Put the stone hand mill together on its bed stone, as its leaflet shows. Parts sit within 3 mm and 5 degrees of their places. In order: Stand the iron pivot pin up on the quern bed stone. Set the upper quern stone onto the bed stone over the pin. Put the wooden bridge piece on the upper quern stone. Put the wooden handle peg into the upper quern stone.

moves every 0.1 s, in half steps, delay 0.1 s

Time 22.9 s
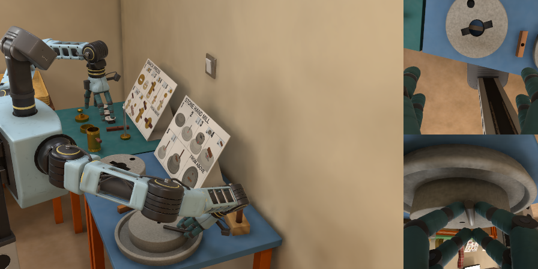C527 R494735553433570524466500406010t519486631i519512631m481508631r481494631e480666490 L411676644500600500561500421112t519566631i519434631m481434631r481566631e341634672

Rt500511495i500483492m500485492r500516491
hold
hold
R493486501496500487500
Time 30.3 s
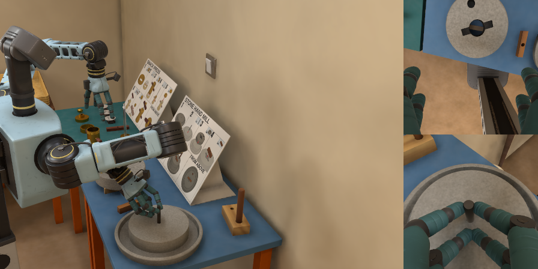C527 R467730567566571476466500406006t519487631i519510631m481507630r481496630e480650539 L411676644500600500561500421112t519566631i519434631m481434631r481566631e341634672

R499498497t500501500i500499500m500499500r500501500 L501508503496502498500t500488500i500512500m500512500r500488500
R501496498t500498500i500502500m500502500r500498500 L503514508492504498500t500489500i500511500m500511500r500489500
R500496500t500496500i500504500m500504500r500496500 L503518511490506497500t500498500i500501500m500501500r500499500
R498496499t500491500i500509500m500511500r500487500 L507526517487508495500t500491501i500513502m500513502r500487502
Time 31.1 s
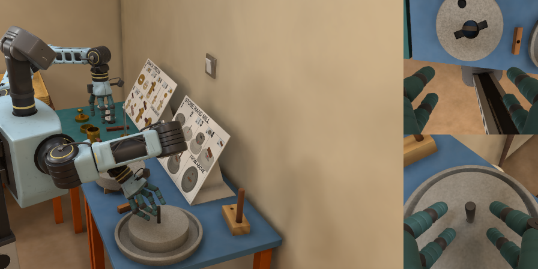C527 R467728567566571476466500406067t519456631i519539632m481538632r481462632e480649538 L413685650503599484553485416083t519549631i519450632m481450632r481550632e338642675

R497442501501500503500 L512554533474516489500t500500499i500500499m500500499r500500499
R492444512504496506500 L514556534474516489500t500504500i500496499m500496499r500504499
R485458526507492513500 L514558534475516487500
R471476548513484523500 L514558534475516487500
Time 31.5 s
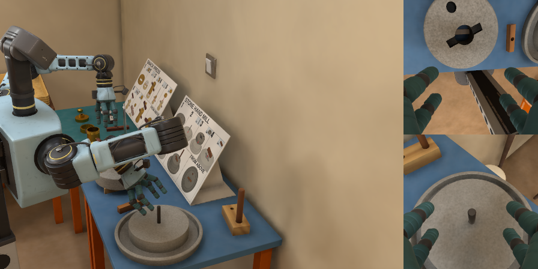C527 R466719569564574479468501405083t519450631i519549631m481549631r481450631e481644534 L416695655506594468543468416081t519549631i519452631m481452631r481548631e336648676

R461488568518478530500 L514558534473516486500
R452496581524474537500 L514558534473516486500e507524504
R448498588527470539500 L514556534474514485500
R448498592532468539500e507510486 L513554531477514484500
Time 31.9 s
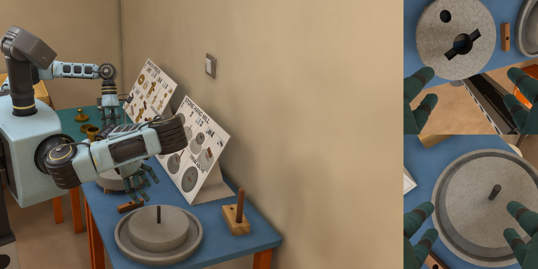C527 R458718582550587497481507402083t519450631i519549631m481550631r481450631e481644533 L419705661510587452532451419083t519550631i519450631m481450631r481550631e337653677

R448498592534466538500e507516486 L512550529479512485500
R445498593535466536500e507518490 L511546526481512488500
R445498593535466536500 L510542523483510489500
R445500593539466534500 L509538518485508490500
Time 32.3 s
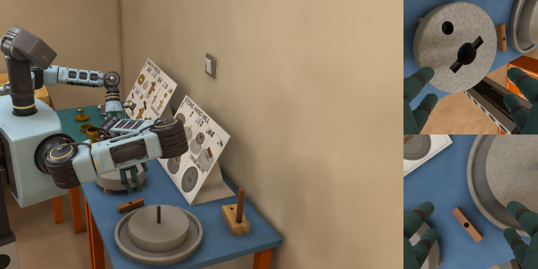C527 R448718600528593522497524403083t519450631i519549631m481550631r481450631e482646532 L421713666512579440521439424084t519550631i519450631m481450631r481550631e342658677

R445500593540466532500 L506534514489506490500
R445500593544466529500 L504528509492504494500
R446500592544466527500 L502522505496502495500
R450500584544468525500e504542502 L501518503
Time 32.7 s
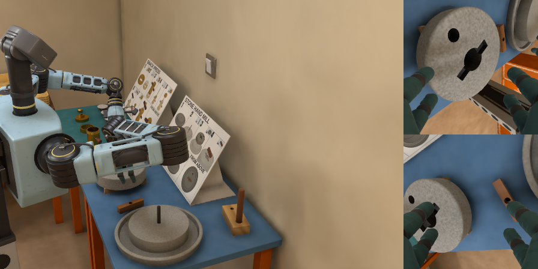C527 R439718617505588547509546412083t519450631i519550631m481550631r481450631e483653533 L422719669514575435516433427084t519550631i519450631m481450631r481550631e344661677

R454502576538472522500 L500514500
R462504561532478516500 L501508498
R472508546527484514500
R482514527519490507500
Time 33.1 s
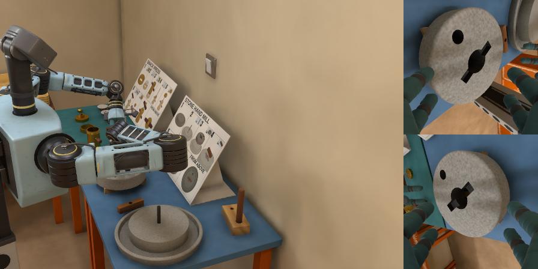C527 R431718629489578562515563424083t519450631i519550631m481550631r481450631e482660535 L422721669514574435516433427084t519550631i519450631m481450631r481550631e345662677

R491520513
R495516502505498503500
hold
R499502497
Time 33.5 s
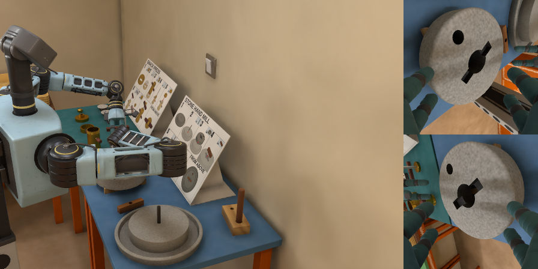C527 R430721631486574565515567427083t519450631i519550631m481550631r481450631e482663535 L422721669514575435516433427084t519550631i519450631m481450631r481550631e345662677

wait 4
L498498495
hold
L498496495
hold
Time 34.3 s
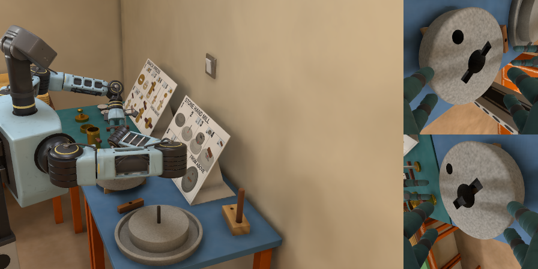C527 R430721631485574565515567427083t519450631i519550631m481550631r481450631e482663535 L422721669514575435516433427084t519550631i519450631m481450631r481550631e345662677

hold
hold
R499512497 L500512496
R499530497 L500530496500502500500
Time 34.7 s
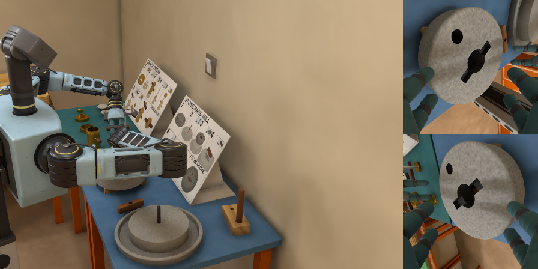C527 R430721631485574565515567427083t519450631i519550631m481550631r481450631e482664535 L422721669514575435516433427084t519550631i519450631m481450631r481550631e345662677

R499556497501502498500 L503556495
R500576496e492546507 L503576495
R500584496e492544507 L500586496500500500500
R500580496e490544506 L499582497
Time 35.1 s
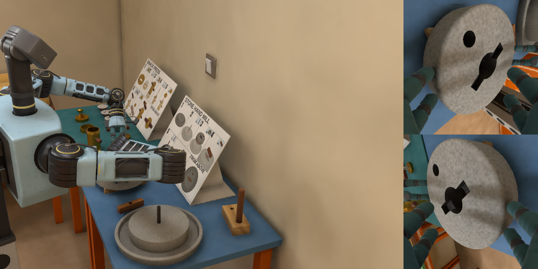C527 R430733631486574566515567427083t519450631i519550631m481550631r481450631e481671536 L422733668513574434515433427084t519550631i519450631m481450631r481550631e348667677

R497562496e491538504 L499562497
R497542496e492530503 L500542496
R498522504 L501522489
R497508510 L501510485
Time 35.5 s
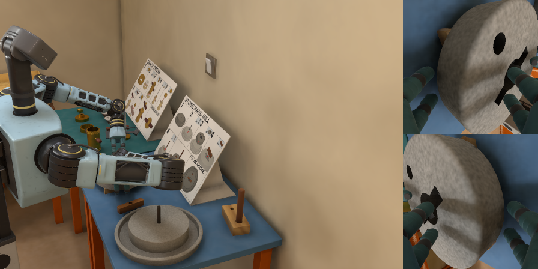C527 R430742631486574566515567427083t519450631i519550631m481550631r481450631e480676536 L423742668514574434515433427084t519550631i519450631m481450631r481550631e350670676

R497500514 L502500483
R498496513 L502496483
R496494512 L502492483
R497492510500500500500 L501492485
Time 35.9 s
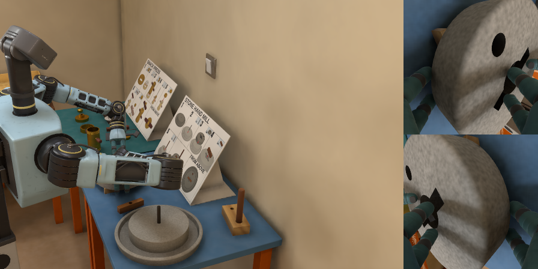C527 R430742634486574566515567427085t519450631i519551631m481551631r481450631e479676539 L423742666514574435515433427085t519550631i519449631m481449631r481550631e350670676

R498490508 L501490485
R498490508m500497501 L503490486i500503501m500503501
R496490507i500495501m500495501 L503490486i500505501m500505501
R496488507i500492501m500492502 L501488485i500507501m500508501
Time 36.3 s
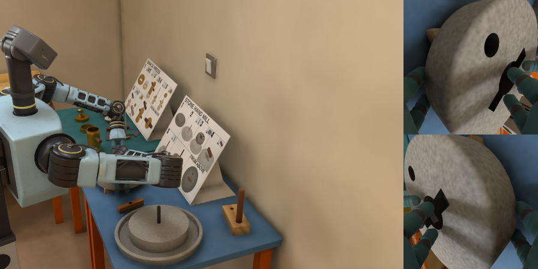C527 R429741635487575565515566427091t519450631i519557630m481557630r481450631e479676540 L423741664514575435515433427090t519550631i519443630m481443630r481550631e349670676

R496488507i500490502m500490502 L501488485i500510502m500510502
R496486507i500488502m500488502 L502488487i500512502m500513502
R497486505i500485502m500485502 L502486487i500515502m500515502
R497484505i500483502m500483502 L501486489i500517502m500518502
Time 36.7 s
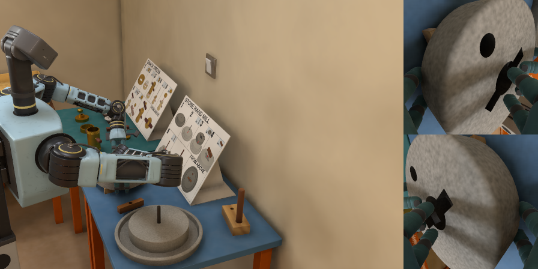C527 R429741636487575565515566426093t519450631i519559629m481559629r481450631e478675540 L423741664514575435516433427093t519550631i519441629m481440629r481550631e349669677

R496482503i500481502m500481503 L501484489i500519502m500520502
R496480503i500479502m500479503 L501482489i500521503m500522503
R496476503i500477502m500477503 L502476487i500523502m500524502
R495470502i500475502m500474502 L500472487i500525502m500525502
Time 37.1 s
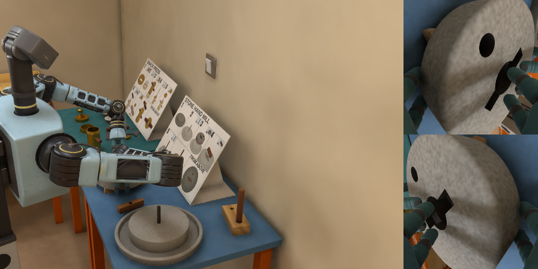C527 R429740636486575565515566427093t519450631i519559629m481560629r481450631e479675540 L423740664514574434516433428093t519550631i519441629m481441629r481550631e348669677

R495464502i500473502m500473502 L500466487i500527502m500527502
R495462502i500472502m500471502 L500464487i500528502m500529502
R495462504i500471502m500470502 L503464486i500529502m500530502
R495466504i500470501m500469501 L503468486i500530501m500531501
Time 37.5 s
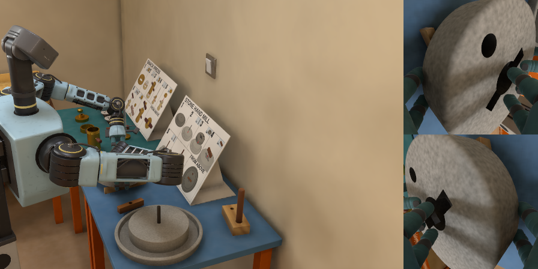C527 R429737636487575565515566427091t519450631i519557630m481558630r481450631e479674540 L423737664514574435516433427091t519550631i519443630m481443630r481550631e347668677

R496472507i500469501m500468501 L503474486i500530501m500531501
Ri500468500m500467500 Li500531500m500532500
Ri500467500m500466500 Li500531500m500532500
Ri500467500m500466500 Li500532500m500533500
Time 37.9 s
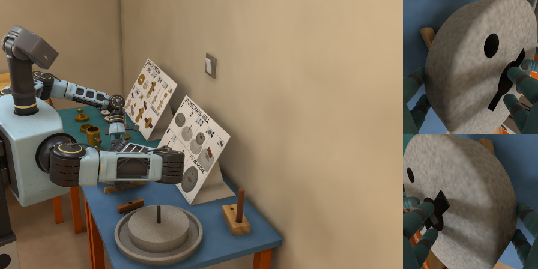C527 R430735635487575564515566426088t519450631i519554630m481555630r481450631e479672540 L423735665514575435516434427088t519550631i519446630m481445630r481550631e346667677

Ri500467500m500466500 Li500532500m500533500
Ri500467499m500465499 Li500532500m500534499
R494482508i500466499m500465499 L504484479i500533500m500534499
R494474508m500464499 L504478479i500533499m500534499
R495464509i500466498m500464498 L504468479i500533499m500535499
R495444509i500465498m500464498e502466510 L503450477i500533499e504482502
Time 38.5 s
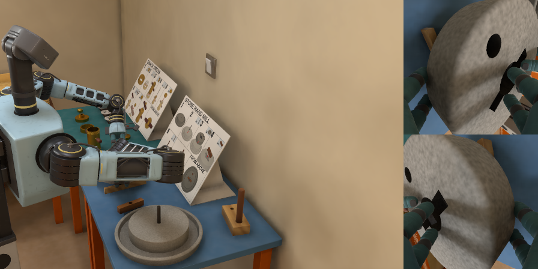C527 R429735635487576564515565426086t519450631i519552631m481553631r481450631e480671539 L423734665514575436516434426086t519550631i519448631m481447631r481550631e346666677

R495426509 L503430477m500535498e501474503
R495402509m500464498 L505406478i500533499m500535498
R497388505i500465498 L506392476
R503386495504498500500m500464497 L511390465i500533498m500535498
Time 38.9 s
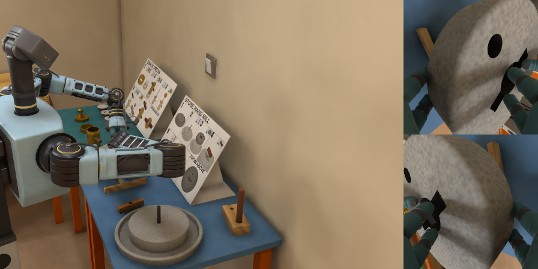C527 R430724635487576564515565426085t519450631i519551631m481552631r481450631e481663539 L423724665514575436516434426085t519550631i519449631m481448631r481550631e344661677

R512394481504496500500m500464497 L518398451496500498500i500533498m500536498
R526414462506494501500e512450446 L531418431496498498500
R541436442506494501500e517464419 L542438409496496500500e528480499
R555458423506492501500 L554458391494494499500m500535497
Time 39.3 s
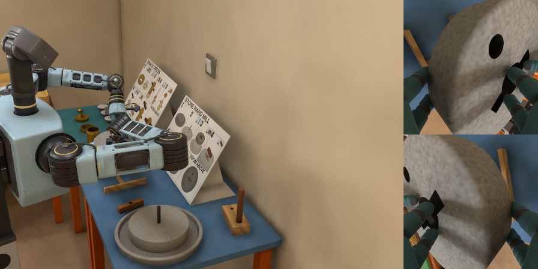C527 R433710629486576563516565426082t519450631i519548631m481549631r481450631e484655528 L426710660515576436517435426084t519550631i519450631m481449631r481550631e344658677

R565472409504490500500i500469498 L563472377495494497500
R569482401504490500500 L567482370497492496500m500536497
R568486398504490500500m500468498 L566484367497492496500i500532498m500535497
R567486400504490500500i500470499 L564486367496492498500e566488489
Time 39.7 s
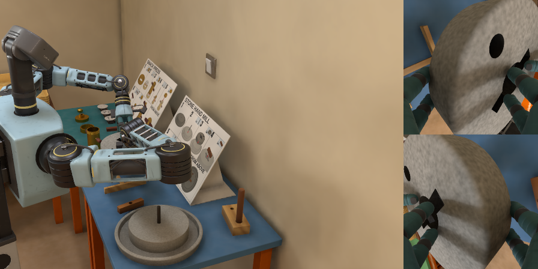C527 R445707612483576563520565427082t519450631i519548631m481548631r481450631e484655504 L437707643517575437521434427083t519550631i519451631m481450631r481550631e352656677

R566486399504490500500e460512367 L562486366496492498500
R564486398504490500500m500469498e449512372 L561486365496492498500
R560486396504490500500i500471499m500469498e440512386 L559484364497492496500
R556488396504492500500m500470498 L555486362496492495500i500530498
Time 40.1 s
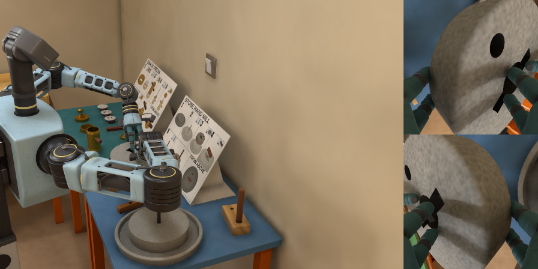C527 R458707593479576562523566428082t519450631i519549631m481548631r481450631e475658479 L448707623520576437524434429082t519550631i519451631m481451631r481550631e364653674

R554488395504492500500 L555484362496492495500m500533497
R549488395503492499500 L551486362497492496500
R547488396503492499500m500470499 L548484363497492496500m500532498
R540488399503492499500i500471499m500471499 L544484367497492496500
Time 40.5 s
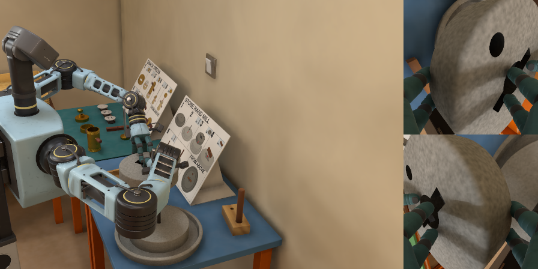C527 R469707572476575561527566430083t519450631i519549632m481548631r481450631e460661463 L458707602522576439527435429082t519550631i519451631m481451631r481550631e378651668

R534492407504492500500i500471498 L539486376496492495500i500529499
R527498422i500471498 L532492390496494495500m500531498
R520510436502494501500i500471498e465510480 L525502407
R511530456 L518522430496496495500i500528499
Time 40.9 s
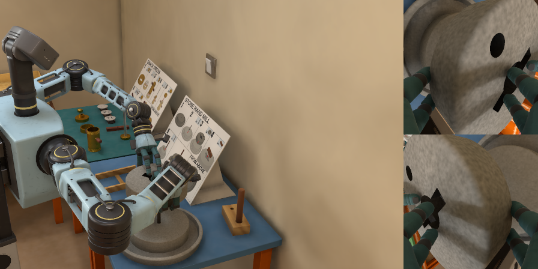C527 R477708555474575561529566431084t519450631i519550631m481549631r481450631e450662455 L465708584525576439530435431082t519550631i519451631m481451631r481550631e389650659

R504550475 L509540451
R495564493m500471499 L505554469i500527499m500530499
R490568502i500472498 L500558482m500529499
R489560508 L498552486i500526499e516530486
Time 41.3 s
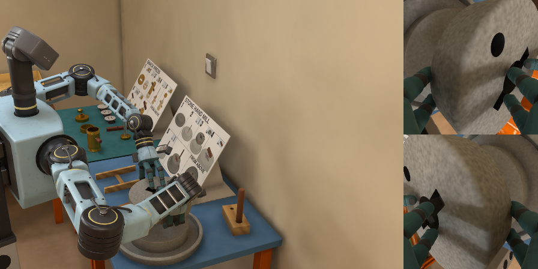C527 R480718548473575561530566431083t519450631i519549631m481549631r481450631e449663455 L467717578526575439531434431081t519550631i519452631m481452631r481550631e393654656

R489550508 L499540488m500528499
R489532508 L499524488i500525499
R489518508i500473498m500472498 L498510490
R491504509i500474498 Li500524499m500527498
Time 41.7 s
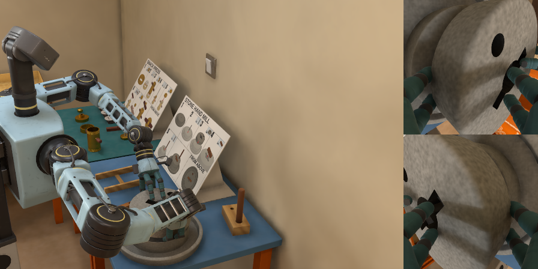C527 R480729548473575561530567431082t519450631i519548631m481549632r481450631e451663456 L467726578526575439530434432081t519550631i519453632m481452632r481550631e394658656

Rm500473498 Li500523499
Lm500526498
Ri500476499 Li500522499m500525498
Rm500475499 L499486488i500521499
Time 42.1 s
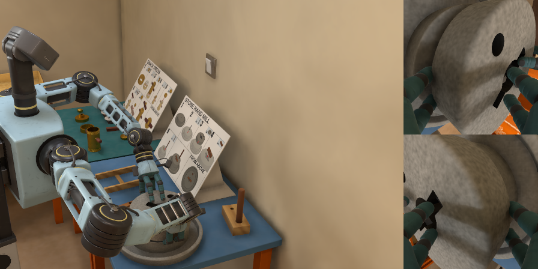C527 R480730548473575561529567431081t519450631i519548631m481548631r481449631e451663456 L466728578526575439530433432081t519550631i519453632m481453632r481550631e394658656

Ri500477499r500501500 Lm500524498
R491490509m500476499 L498488490i500520500m500523499
R489492508i500478499 L497488492
R489496508 L496490494i500519500m500522499
R489496508m500477499 L496490494
R491498509i500479500 L496490495i500518500m500521499
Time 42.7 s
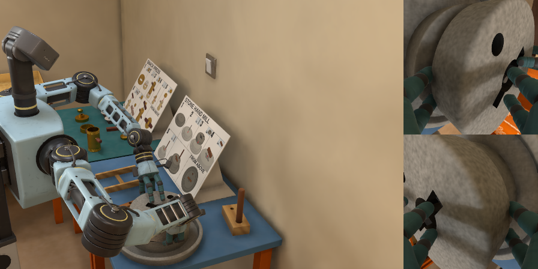C527 R479732548473574561529567432081t519450631i519548631m481548631r481449631e451663456 L466728578527574439530433432081t519550631i519453632m481453632r481550631e394659656

R492498507m500478499r500502500 L496490495
R492498507i500480500 L497490496i500517500m500520499
R491496504m500479499 L497490496i500516500
R491496504i500481499 L496490498m500519499
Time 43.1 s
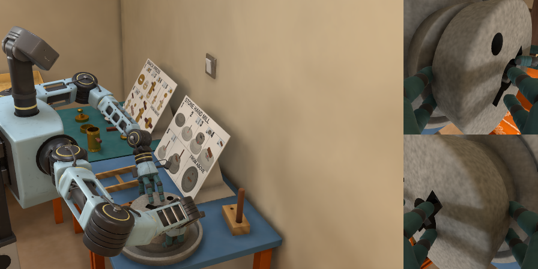C527 R479733548472574561529567432081t519450631i519548632m481548631r481449631e452663457 L466729579527574438530433432081t519550631i519453632m481453632r481550631e394660656

R494496504i500481500 L494490499i500515500
R496496500i500482500m500481500r500503501 L495490502m500518499
R498494495i500484500m500482499r500504501 L494488504i500514500
R500494491i500486499m500484499r500505501 L495486506m500516499
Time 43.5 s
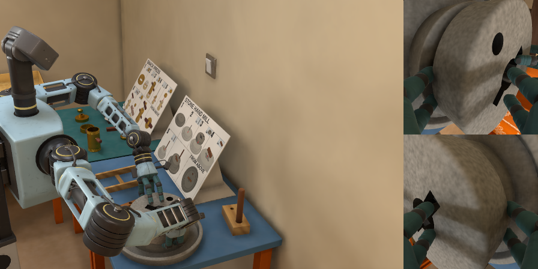C527 R479734548473574561530567432078t519450631i519544632m481544632r481447630e452663457 L465730579527574438530433432080t519550631i519454632m481454632r481550631e393660657

R502492487i500488499m500486499r500507501 L494486508i500511499
R502492483i500491499m500489499 L493486510m500514499
R503492481i500493500m500491500 L491490509i500508500m500511500
R504494484i500495500m500493500r500499500 L492496512i500503500m500506500
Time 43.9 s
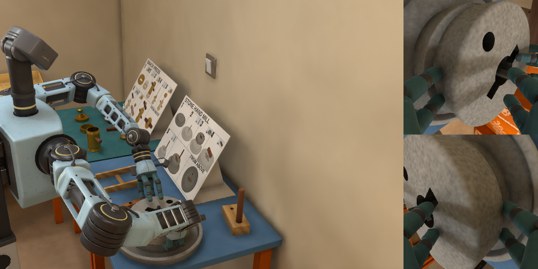C527 R480734545473574561530567432075t519450631i519541632m481540632r481452631e451663456 L464728581527574438530433432073t519550631i519461631m481462631r481550631e392660658

R505496487i500498500m500496500 L493498514i500499500m500501500
Ri500502500m500501500 L494498512i500494500m500497501
Ri500509500m500509500r500498500 Li500490500m500489500
Ri500511500m500512500 Li500490500m500488500
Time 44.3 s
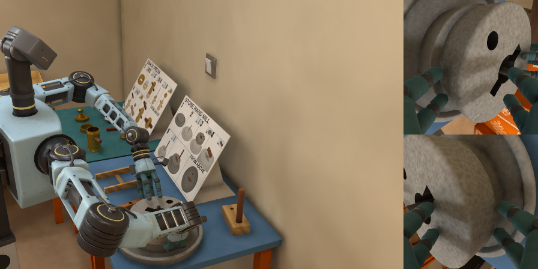C527 R481734543473574561530567432074t519450631i519541632m481539632r481451631e450663456 L464728583527574438530433432076t519550631i519457631m481461632r481550631e391660659

R498498499m500511500 Lm500489499
Rm500507499
Ri500503499
hold
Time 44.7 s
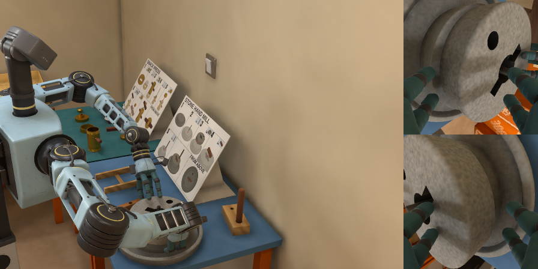C527 R481734543473574561530567432083t519450631i519549631m481549631r481450631e450663456 L464728583527574438530433432083t519550631i519451631m481450631r481550631e391660659

R496496503 L496498503
L495498504
hold
hold
hold
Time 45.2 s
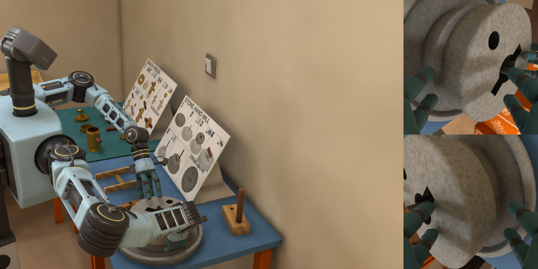C527 R481734544473574561530567432084t519450631i519550631m481550631r481450631e450663456 L463728583527574438530433432083t519550631i519451631m481450631r481550631e391660659

R497496501i500498500m500498500 L497496501m500502500r500498500
R497484501t500511500i500488500m500488500r500511500 L497484501t500489499i500511499m500513500r500488500
R497468501 L497470501r500487500
R497440501500502500500t500510500i500495500m500495500r500510500e479504489 L496454503502500501500t500489500i500511500m500513500r500488500
R496422503495506504500i500496500m500496500r500504500e480506490 L493446505505498503500t500488500i500512500m500512500r500488500
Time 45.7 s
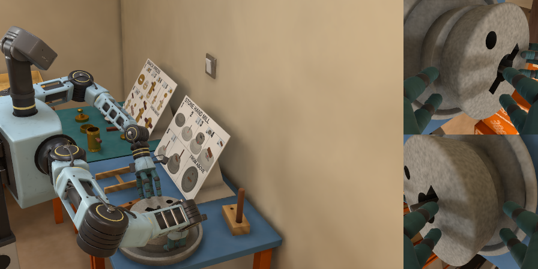C527 R481731544473575561530567432065t519459631i519541631m481541631r481458631e449663455 L463725583527574438530433432065t519540631i519459631m481460631r481540631e390657660

R495426506486516511500i500495500m500495500r500503500 L482460513513496509500t500495500i500507500m500506500r500494500
R490446511472528519500t500507499i500486499m500486499r500511499 L471484526523494516500t500486498i500522496m500521496r500479496
R489468517458544530500t500503500i500496500m500496500r500505500 L457510541536490525500t500498500i500503500m500504500r500496500
R487484520449556534500t500499500i500502500m500502500r500499500 L445524555547486531500t500487498i500518496m500519496r500481496
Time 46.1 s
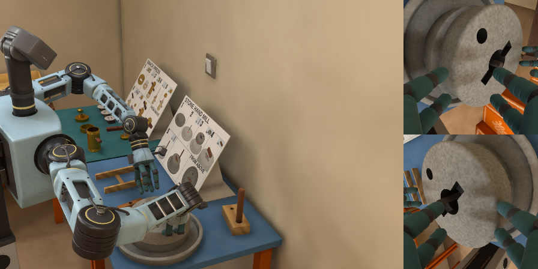C527 R480719545474579556517561422052t519465631i519533631m481533631r481465631e449662455 L460720586524581446536441427038t519528630i519474630m481475630r481526630e390647659

R486492522441566535500 L438530565557482534500t500502501i500495501m500494501r500506501
R484494523439572532500 L434534567560480533500t500503501m500493501e519418442
R484496523439576527500 L437536562559480530500i500491502r500510502
R485496524439578523500 L444542557553482527500
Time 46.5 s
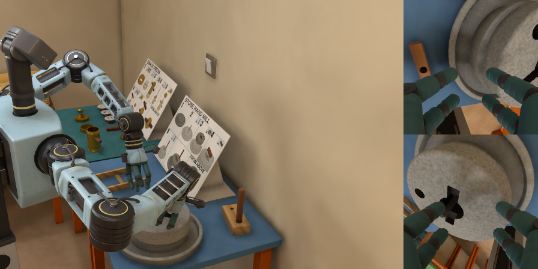C527 R478718548475590536473529408059t519462631i519537631m481537631r481463631e459661461 L450726598511597476552474419038t519528631i519474630m481474630r481527630e392634651

R485496524440580516500m500501500 L458552542541488521500
R485496526442580513500 L473562527527492514500
R485496526442582508500 L484556514
R485496526442582504500e561488579 L491542504e514514489
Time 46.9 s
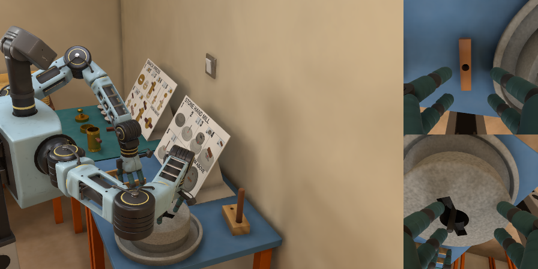C527 R476718551477596513431494428059t519462631i519538631m481538631r481462631e470660472 L443735605500600499560499420043t519530631i519471631m481471631r481529631e397633644

R484496523441582497500 L495522502503500499500
R484498523442582490500
R484498523442582486500
R485498524444582482500
